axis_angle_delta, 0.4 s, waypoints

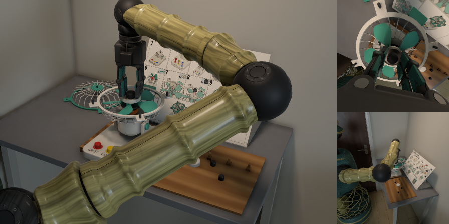R 640 -225 1001, 0 0 -100, 7 -100 0, 35. Camera -397 -619 1543, 84 22 -49, 28 -96 4

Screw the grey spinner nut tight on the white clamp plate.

position: 0.0 0.0 0.0; rotation: 0.00 0.00 1.00 23.0; gripper: 1.6
